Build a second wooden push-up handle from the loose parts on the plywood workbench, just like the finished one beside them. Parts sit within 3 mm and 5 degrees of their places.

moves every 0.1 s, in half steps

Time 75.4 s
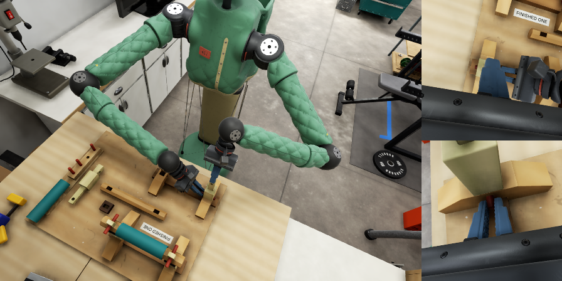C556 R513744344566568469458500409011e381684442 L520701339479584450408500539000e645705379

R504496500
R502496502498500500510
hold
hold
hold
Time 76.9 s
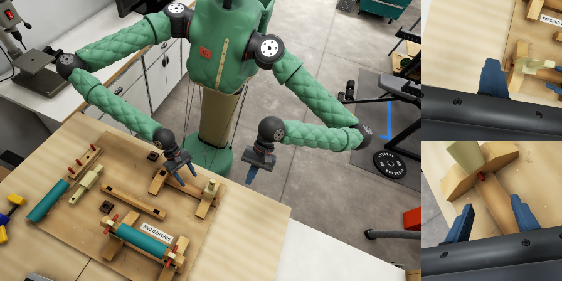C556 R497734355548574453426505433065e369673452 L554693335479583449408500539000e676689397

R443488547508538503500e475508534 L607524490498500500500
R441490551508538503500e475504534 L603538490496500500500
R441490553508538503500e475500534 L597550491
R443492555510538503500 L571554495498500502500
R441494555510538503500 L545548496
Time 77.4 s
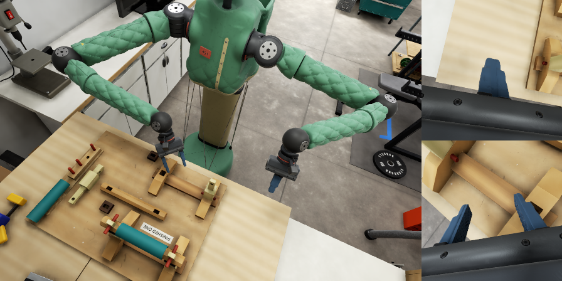C556 R482731368529578445408507462066e361673463 L577705333478582447408500539000e699668421

R436498556510538505500 L520532500
R437500554508536505500e481502532
R439502554508538503500e481496530
R443504555510538503500
R447506553510538503500
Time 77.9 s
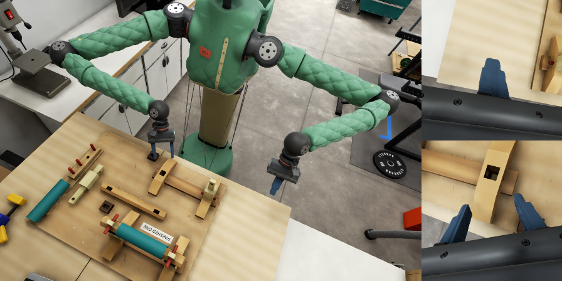C556 R467732381508583445400506495066e354674473 L578708332478582447408500539000e701664424

R449506551510538505500
R453510546508538505500
R458512542508538505500e500504502
R463514535510536503500
R469512527510534503500
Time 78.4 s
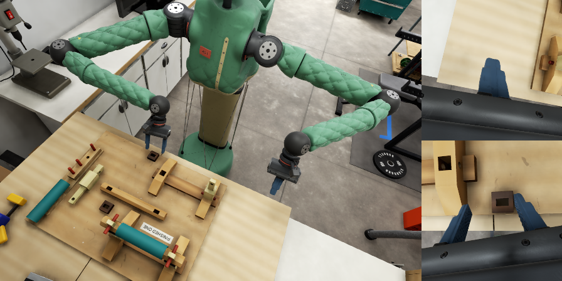C556 R456736391488587452404502528066e352675478 L579708332478582447408500539000e701664424

R480510520506528503500
R487506515504522502500
R493502509
R497500506
hold
hold
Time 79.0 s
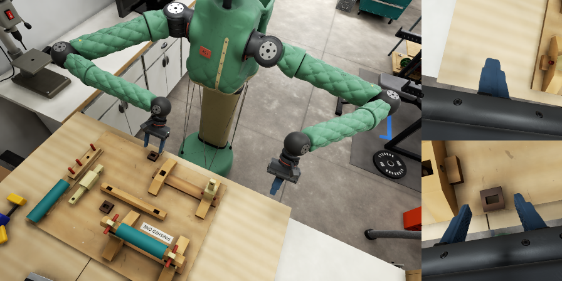C556 R454737393481588456408500540066e353677476 L578708332478582447408500539000e701664424

R498516500
R498536498e507518493
R498548496502500500500e509522489
R497546494
R495538491
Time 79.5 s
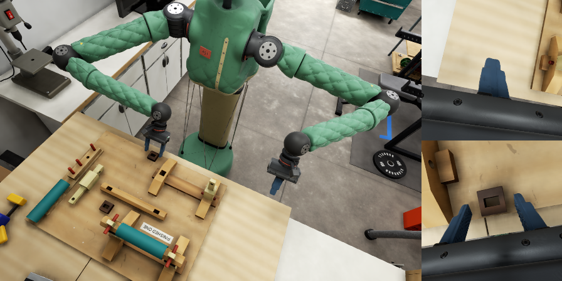C556 R453746391481588457408500540066e354681476 L578708332478582447408500539000e701665424

R495528493
R494514495
hold
hold
R500496504500502500460
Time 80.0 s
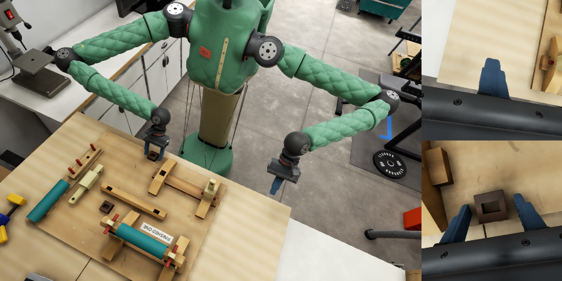C556 R453750390481588457408500540066e355683476 L578708333478582447408500539000e701664424

R500496504500502500460
R500498502500500500460
R500498502498500500460
R500492502
R500468502
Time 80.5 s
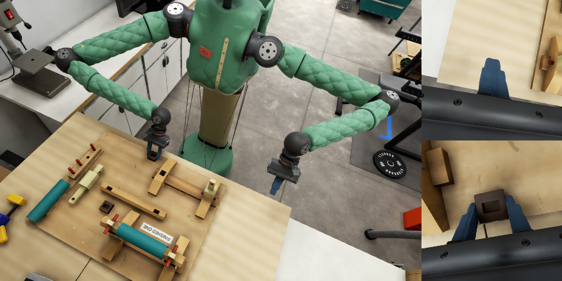C556 R453750390481588457409500541041e355683476 L578708332478582447408500539000e701665424

R502436500e501466488
R510408497e504450478
R519390490e511442467
R530384481e518442456
R539388474e527446446
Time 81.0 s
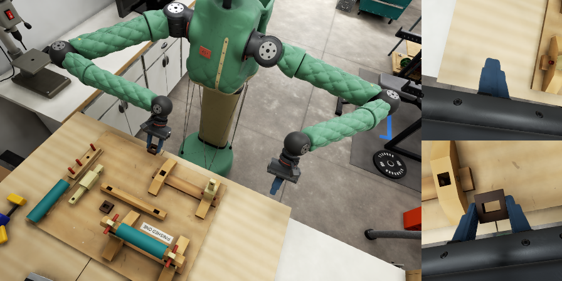C556 R456727387481588457409500541041e356671470 L579708333478582447408500539000e701664424

R547398466e536452437
R556402459e547454428
R562414456e558460421
R569422452e564462420
R577432447e574468415
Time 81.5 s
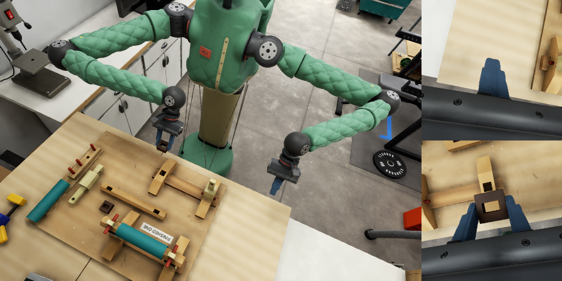C556 R472704376481588457409500541041e368659453 L578708332478582447408500539000e701664424

R582440441e580468415
R584452440
R586456438
R590468438
R592474436
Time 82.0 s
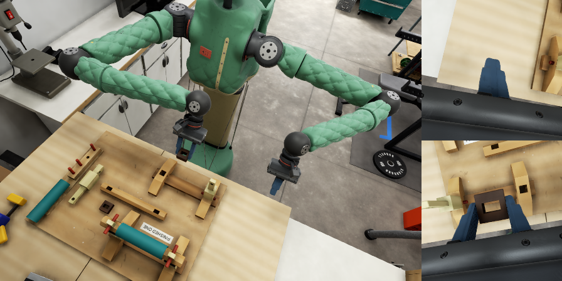C556 R494693360481588457409500541041e388652433 L579708332478582447408500539000e701664424

R595484435 L498496504
R593492434e603496435
R586506438e600500443
R580516443
R552530465
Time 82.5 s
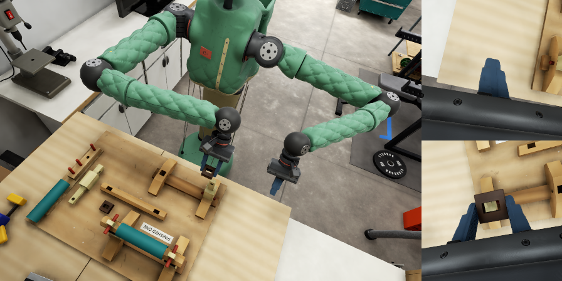C556 R517693343480588457409499541041e412650418 L579708332478582447408500539000e700665424

R521538486
R500528500
hold
R498496504
hold
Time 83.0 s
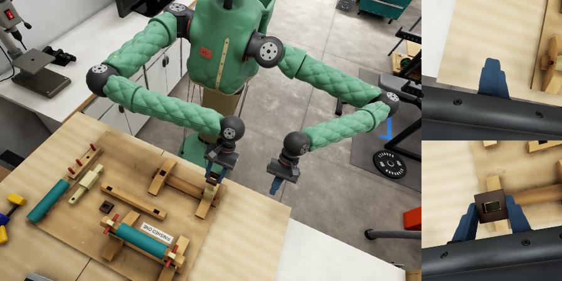C556 R520698340481588457409500541041e415653417 L578708333478582447408500539000e700665424

hold
hold
R500504504500498500500
R500512504
R500514504
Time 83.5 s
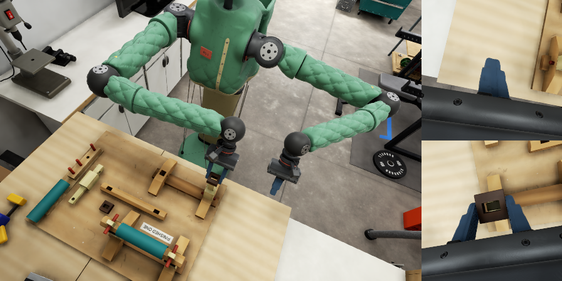C556 R521700340481588457408500540041e415654417 L579708332478582447408500539000e700665424

R500510504
R500506504
R500504504
R500502504
hold
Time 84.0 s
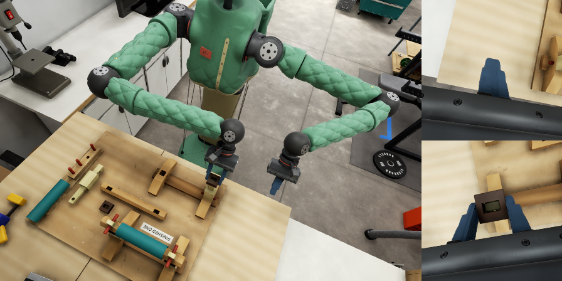C556 R521702340481588457408500540041e416655417 L578708332478582447408500539000e700665424

hold
hold
R498518504
R498542504
R498558504
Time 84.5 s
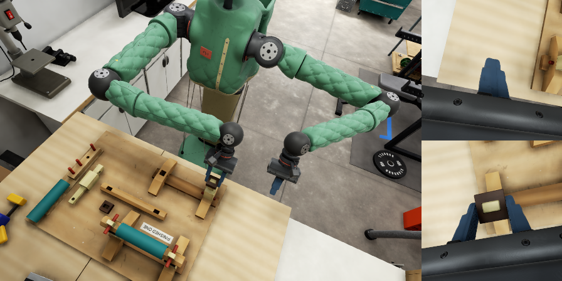C556 R521708340481588457408500540041e415658417 L578708332478582447408500539000e700665424

R500556502
R500556502
R500552504
R500532504
R500512504500500500517
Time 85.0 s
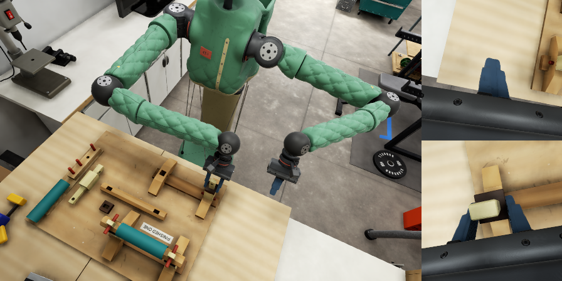C556 R521720340481588457408500540041e416666416 L578708332478582447408500539000e700665424

R500500504
hold
hold
R500492504
R504470516
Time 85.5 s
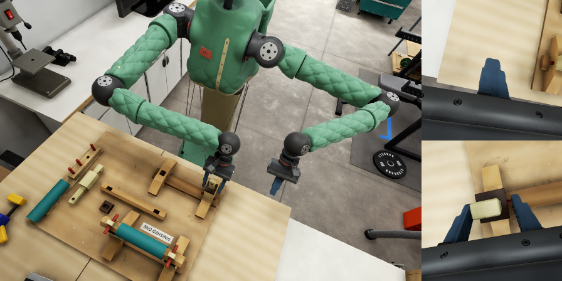C556 R521720340481588457408500540058e416666416 L578708332478582447408500539000e700665424

R507446529
R508428543
R497424554504500498500
R464440561513500495500
R426460559519500492508e432494536
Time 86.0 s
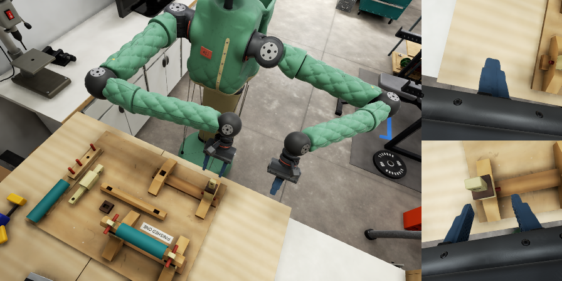C556 R518705352483591461408500540058e411659419 L579708333478582447408500539000e700665424

R397478550521500490500
R388486540521500490500
R387494529519502492500
R387496521519502494500
R388498517517500494500
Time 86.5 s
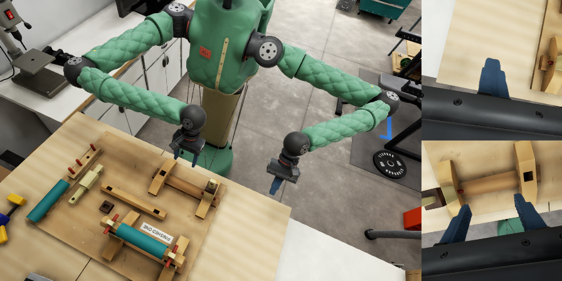C556 R490703360490597477408500540066e388661433 L578708332478582447408500539000e701665424

R384500515515500493500
R384504513515500493500
R383506509515500495500
R385508507513500495500
R387510505513502495500
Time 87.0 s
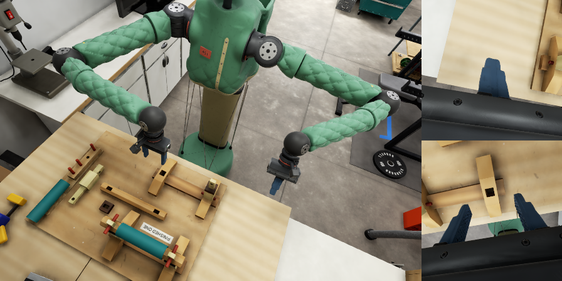C556 R460705362495599489408500540066e370664450 L578708332478582447408500539000e701665424

R385514503513502493500e459512550
R385516503513500493500e466510545
R389518502513500495500
R388524499515500495500
R388526495515500495500
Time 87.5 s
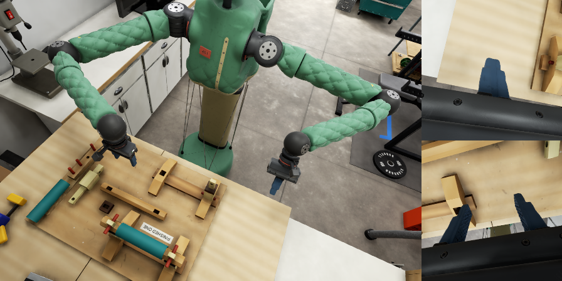C556 R432710361501600502408500540066e360667464 L578708333478582447408500539000e701664424

R386530495513500493500
R390534494513500493500
R396540492515500495500
R401548489515500495500
R403554485515500493500
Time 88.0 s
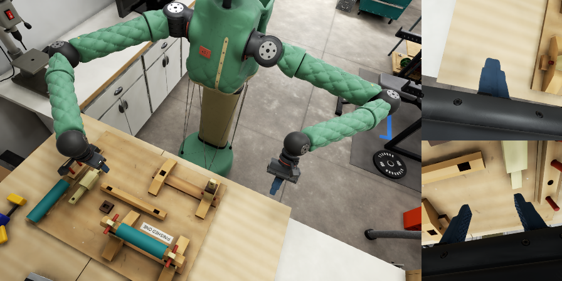C556 R404721358507599514408500540066e356671470 L578708332478582447408500539000e701664424

R413560484515500493500
R423568483513500495500
R445558483506500497500
R463544486504500498500
R484522496
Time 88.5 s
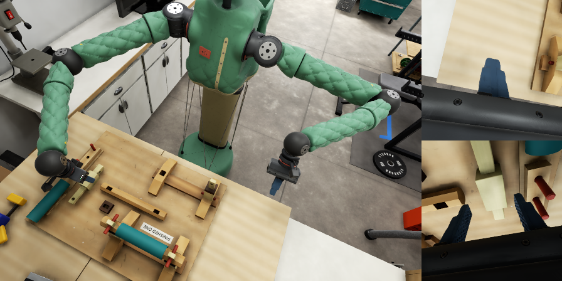C556 R389736353511597523409501540066e359677467 L578708332478582447408500539000e701664424

R494508501
R500496504498500502500
hold
hold
R498516502
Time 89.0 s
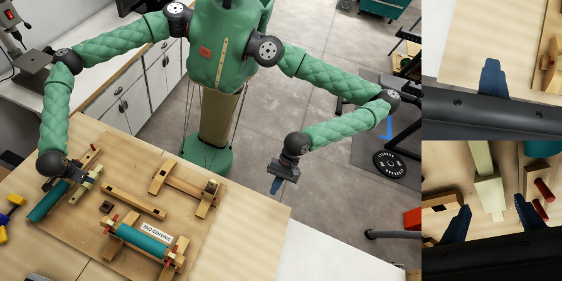C556 R389736354510597522409500540066e359677467 L578708333478582447408500539000e701664424

R500536504
R499548506500502500500
R501544508
R501538510
R503528510498500500500
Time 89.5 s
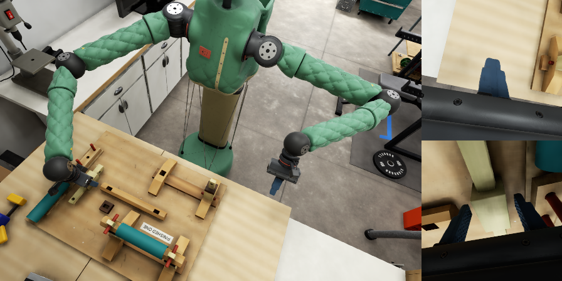C556 R390748354510597522409500541066e360682467 L578708332478582447408500539000e701664424

R501514506
R500504504
hold
R500498504500500500460
R500498504500500500460
R498498504500500500460
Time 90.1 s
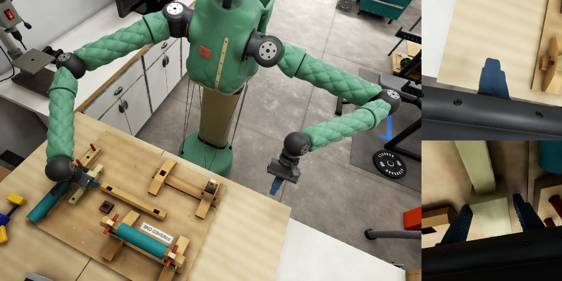C556 R390749355510597522409500541052e359683468 L578708332478582447408500539000e701664424

R498496504500500500460
R500496504500500500460
R500496502500500500490
R500494502500500500490
R500476502500500500490
R500458504
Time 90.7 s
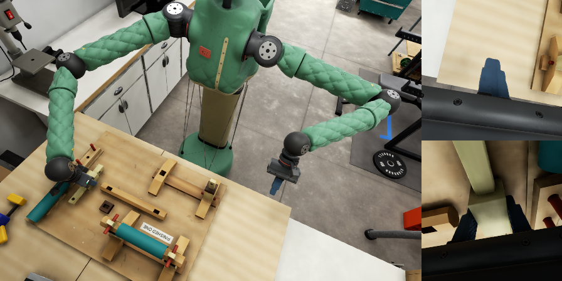C556 R390748355510597522409500541042e359683467 L578708332478582447408500539000e701664424

R498452504
R498460504
R500474502
hold
hold
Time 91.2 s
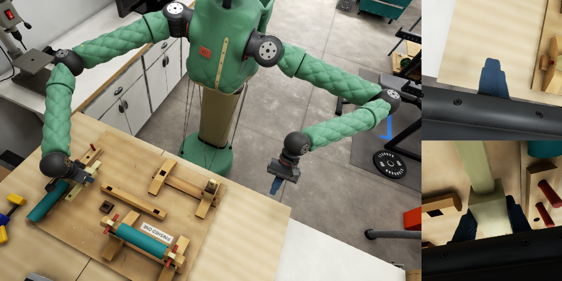C556 R390740355510597522409500541042e359680467 L578708333478582447408500539000e701664424

hold
R506478503490500503500
R514458503479500508500e489480513
R528440503469500513500
R540438504464500515500
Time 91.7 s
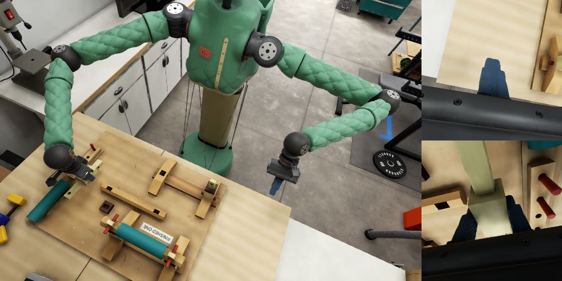C556 R393734354504599510409500541042e355676472 L578708332478582447408500539000e701664425

R552440505462500515500
R562444506462500517500
R572452507464500517500
R578458507464500517500
R583464510462500515500
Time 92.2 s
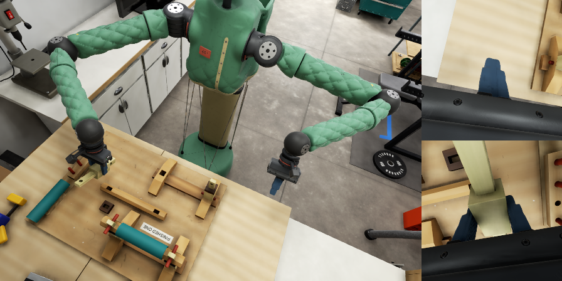C556 R409721355490597477409500541042e352672478 L578708332478582447408500539000e701664424

R589466512462500515500
R593470515462500517500
R593474515464500517500e517502467
R595478515462500517500
R595482513462500517500
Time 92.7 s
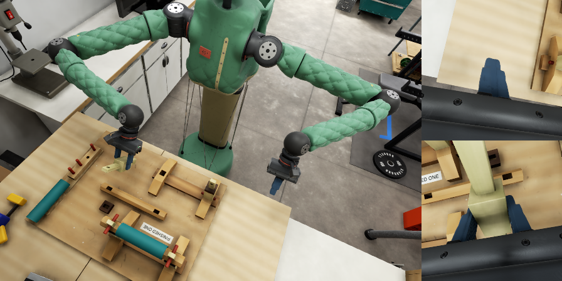C556 R433714358476582447409500541042e354672474 L578708333478582447408500539000e701664424

R591486513464500517500
R587490514464500517500
R579492514462500517500e537524447
R573494513464500515500e539524447
R553496511473500511500e534520457
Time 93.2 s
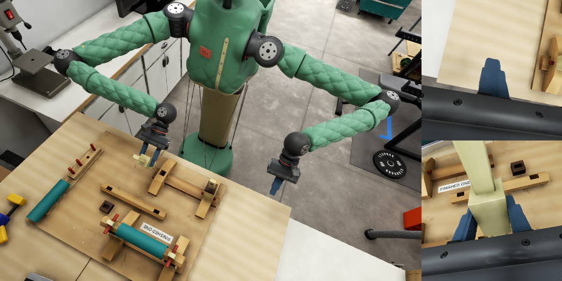C556 R455712361466557425409501541042e362677462 L578708332478582447408500539000e701664424

R533498509479500508500e527512468
R520498506483500506500e514492477
R522498506487500507500e519456466
R524498506487500507500e529398450
R524498504487500507500e542358442
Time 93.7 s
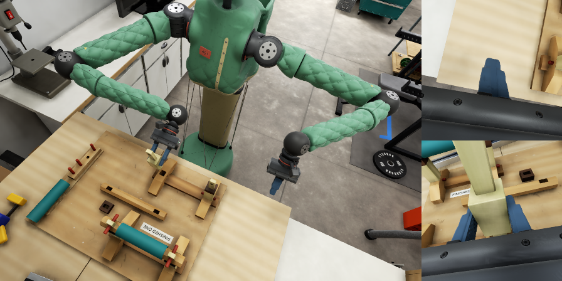C556 R462712362463542417409501541042e367668454 L578708332478582447408500539000e701665424

R520500504485500507500e560338437
R516500505485500507500e572338441
R512502505487500507500e586356444
R508504505487502507500e594376445
R504518504489502505500e587416450
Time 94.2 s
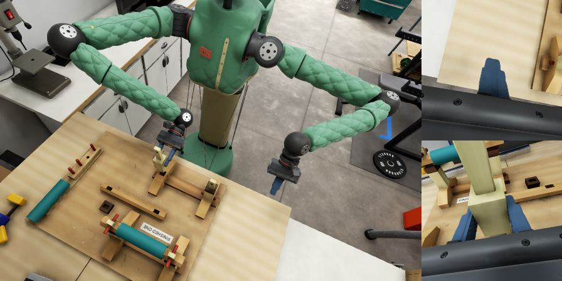C556 R467714362461528412409500541042e386630440 L579708332478582447408500539000e701665424

R499526506492502503500e574448457
R500518504e545478472
R500504504e521494486
hold
hold
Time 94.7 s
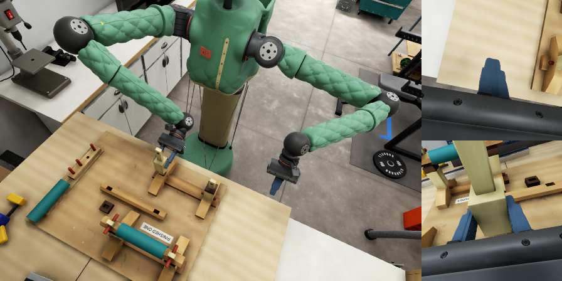C556 R467718362460525412409501541042e395622435 L578708332478582447408500539000e700665424

hold
hold
R502498502
hold
hold
